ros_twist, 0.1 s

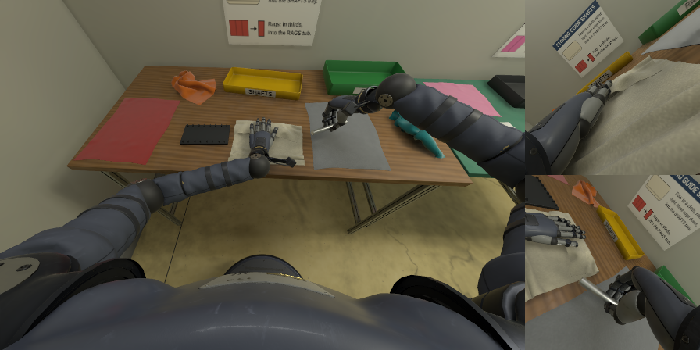R 596 -208 925, 5 2 -100, 87 50 5, 9, tips 16 36 123, 22 61 125, 4 61 124, -12 60 122, -28 61 109. L 599 17 807, 49 0 -87, -87 0 -49, 28, tips 55 -105 74, 27 -144 97, 5 -153 103, -17 -145 98, -40 -123 85. Base. Head 3 58. Camera 118 3 1351, 53 3 -85, 5 -100 0

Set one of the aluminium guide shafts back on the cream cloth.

right_twist: {linear: {x: 0.000, y: 0.000, z: 0.000}, angular: {x: 0.00, y: 0.00, z: 0.00}}
right_gripper: {position: 0.000}
right_thumb: {thumb_x: 0.000, thumb_y: 0.000, thumb_z: 0.000}
right_index: {index_x: 0.000, index_y: 0.000, index_z: 0.000}
right_middle: {middle_x: 0.000, middle_y: 0.000, middle_z: 0.000}
right_ring: {ring_x: 0.000, ring_y: 0.000, ring_z: 0.000}
right_little: {little_x: 0.000, little_y: 0.000, little_z: 0.000}
left_twist: {linear: {x: 0.037, y: 0.000, z: 0.003}, angular: {x: 0.00, y: 0.00, z: 0.00}}
left_gripper: {position: 0.029}
left_thumb: {thumb_x: 0.004, thumb_y: 0.000, thumb_z: 0.016}
left_index: {index_x: 0.000, index_y: 0.000, index_z: 0.000}
left_middle: {middle_x: 0.000, middle_y: 0.000, middle_z: 0.000}
left_ring: {ring_x: 0.000, ring_y: 0.000, ring_z: 0.000}
left_little: {little_x: 0.000, little_y: 0.000, little_z: 0.000}
cmd_vel: {linear: {x: 0.000, y: 0.000}, angular: {z: 0.00}}
head: {pan: 0.00, tilt: 0.00}
